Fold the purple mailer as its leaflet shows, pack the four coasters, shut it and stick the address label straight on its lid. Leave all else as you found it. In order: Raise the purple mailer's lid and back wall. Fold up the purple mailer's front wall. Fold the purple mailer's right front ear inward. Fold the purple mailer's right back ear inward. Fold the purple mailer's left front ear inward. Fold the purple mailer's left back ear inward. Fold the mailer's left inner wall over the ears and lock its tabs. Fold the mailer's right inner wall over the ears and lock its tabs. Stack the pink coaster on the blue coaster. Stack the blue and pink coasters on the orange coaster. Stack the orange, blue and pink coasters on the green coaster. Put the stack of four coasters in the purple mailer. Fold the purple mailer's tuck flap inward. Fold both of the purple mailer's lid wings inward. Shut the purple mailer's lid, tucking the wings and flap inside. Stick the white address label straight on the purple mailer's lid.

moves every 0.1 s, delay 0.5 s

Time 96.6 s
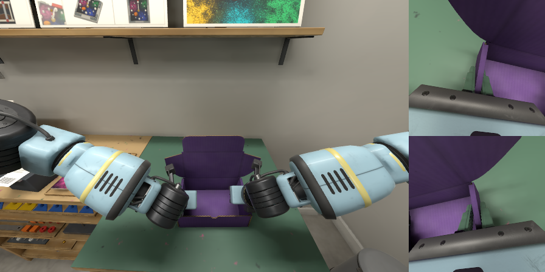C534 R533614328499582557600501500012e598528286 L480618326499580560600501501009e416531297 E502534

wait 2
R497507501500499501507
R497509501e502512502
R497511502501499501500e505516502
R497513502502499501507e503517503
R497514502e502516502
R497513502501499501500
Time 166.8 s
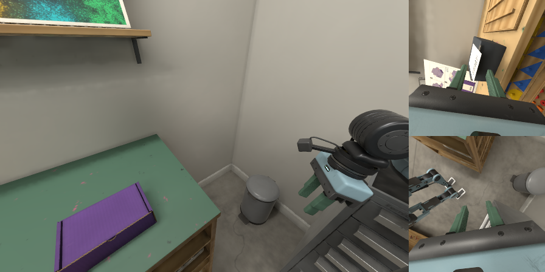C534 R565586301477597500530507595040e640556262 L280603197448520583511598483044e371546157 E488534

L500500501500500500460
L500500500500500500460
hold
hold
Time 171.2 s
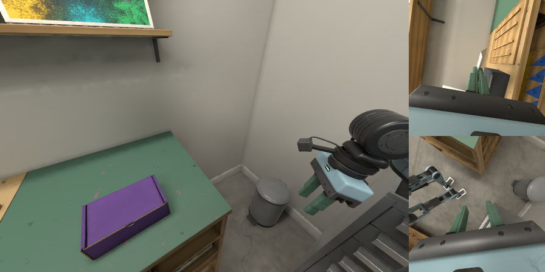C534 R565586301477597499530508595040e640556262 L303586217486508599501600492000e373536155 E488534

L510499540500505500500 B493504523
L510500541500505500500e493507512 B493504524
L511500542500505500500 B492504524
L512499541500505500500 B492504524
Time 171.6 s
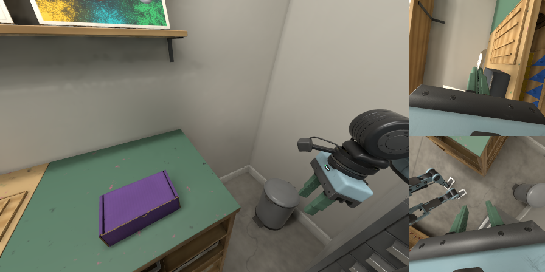C534 R565586301477597500530507595040e640556262 L305586232492508599501600492000e370537160 E488534

L513500541500505500500 B492503524
L514500541500505500500 B493503525
L515499541500504500500 B493504525
L515499540500504500500 B493504524
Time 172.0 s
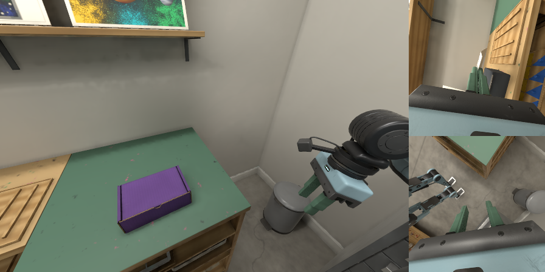C534 R565586301477597500530507595040e640556262 L310586250500509600500600491000e367538165 E488534

L515500539500505500500 B492504524
L515500538500505500500 B492504524
L516499537500504500500 B493504523
L516500535500504500500 B493503522
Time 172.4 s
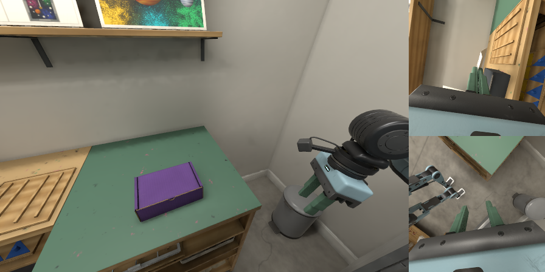C534 R565586301477597500530507595040e639556264 L314586266506508599500600492000e363541171 E488534

L517500534500504500500 B493503521
L516499532500504500500 B494503521
L516499530500504500500 B494503520
L515500529500504500500 B494503518
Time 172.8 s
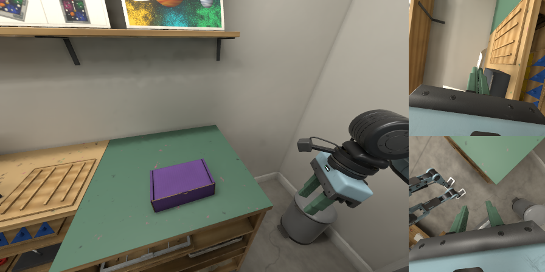C534 R565586301477597500530507595040e640556263 L322586285514508599499600492000e360545181 E488534

L514500527500503500500 B495503517
L513499524500503500500 B495503516
L513500523500503500500 B496502515
L512500520500502500500 B496502513
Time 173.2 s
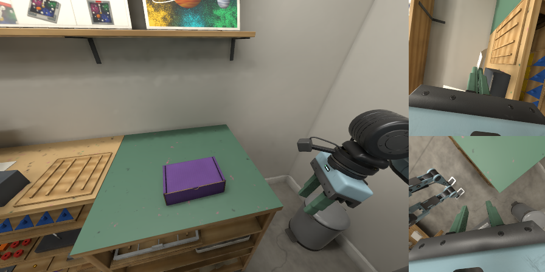C534 R565586301477597500530507595040e640556263 L329586300520508598498600492000e358550189 E488534

L511500518500502500500 B496502512
L510499515500502500500 B497502510
L508500512500502500500 B497501509
L507500511e500499509 B498501507
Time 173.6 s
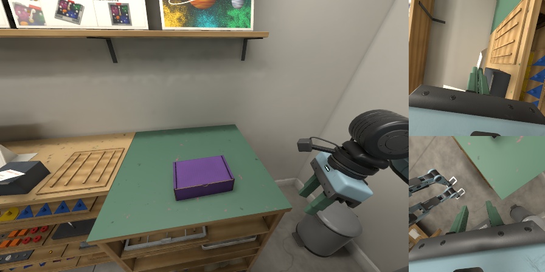C534 R565586301477597500530507595040e640556262 L335586312526508596498600492000e358554197 E488534

L506500508500501500500 B498501505
L503499505 B499501504
L501501503
hold
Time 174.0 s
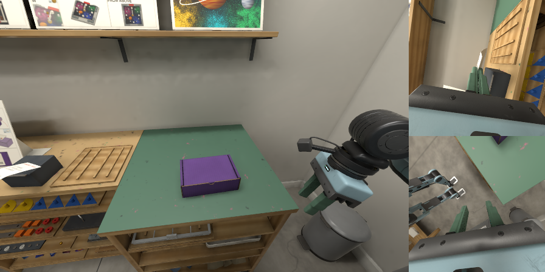C534 R565586301477597500530507595040e640556263 L339586319529508595498600492000e358556202 E488534

hold
hold
hold
R494500507500498500460 L521501502500498500500
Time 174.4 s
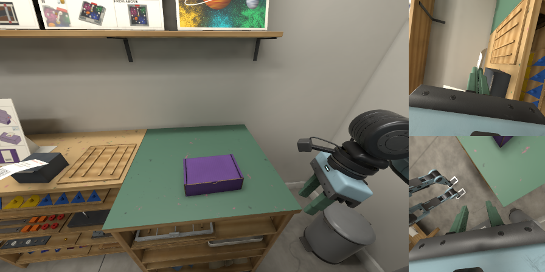C534 R565586301477597500530507595040e640556263 L342586323530508595498600492000e358556206 E488534

R488499514501497500500 L543501505500497500500
R486499517501496500500 L552502506500496500500
R487499516501496500500 L550502505500496500500
R488500514501496500500 L544502503499497500500
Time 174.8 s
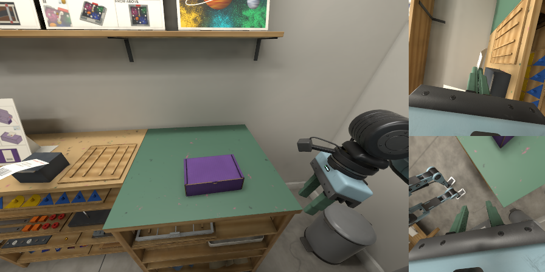C534 R565586301477597500530507595040e640556262 L342586324530508595498600492000e358556206 E488534

R489500512501497500500 L537501503500498500500
R491499511501498500500 L534501503500498500500
R493499508501498500500 L528502503
R494500506501498500500 L521501502
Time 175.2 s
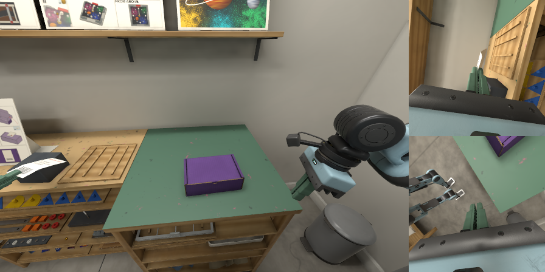C534 R560586307477597499526507596000e635561270 L360586326525508596498600492000e358556202 E488534

R495500505 L518500502500499500500e502513500
R496500506501499500500 L518500501e502513499
R496500506501498500500e496498505 L518501501500499500500e502509501
R495500506e496496506 L519499502
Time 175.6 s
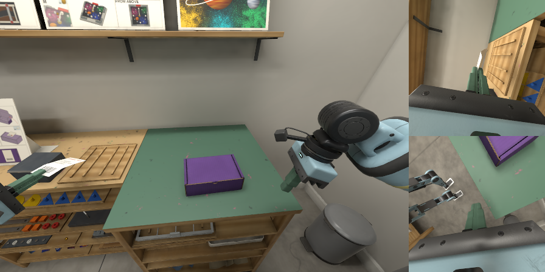C534 R556586312477597499522506597000e629566277 L375587327522508597499600492000e358558200 E488534

R493499508501498500500e495496507 L525500503501498500500
R492499509501498500500e492498509 L530501503501497500500
R491499511501498500500e491500510 L533501504500497500500
R489500513501497500500e489498512 L540502504499497500500
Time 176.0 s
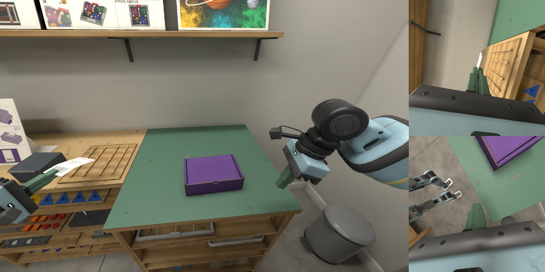C534 R554586314477597500519504598000e627567280 L383587328520509598499600491000e359562201 E488534

R487499515501496500500e489494513 L547501505500497501500
R486499516501496500500e486496514 L551502505500496501500
R486500517501496500500e484501514 L551503505500496500500
R486499517501496500500e485501513 L550501506500496500500
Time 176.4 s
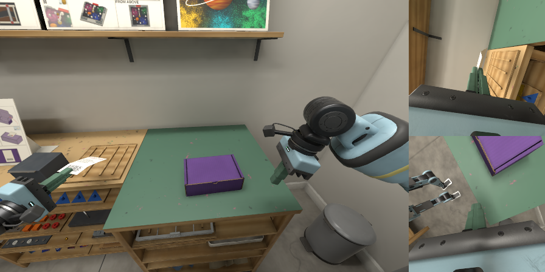C534 R551585318478597500516503599000e624566283 L394587329517508598499600492000e359563204 E488534

R486499516502495500500e487496512 L551501506500496500500
R486499516502496500500e488492511 L551501505500496500500
R487499517501496501500e488493510 L550502505500496500500
R487499517501496501500 L550502505500496499500
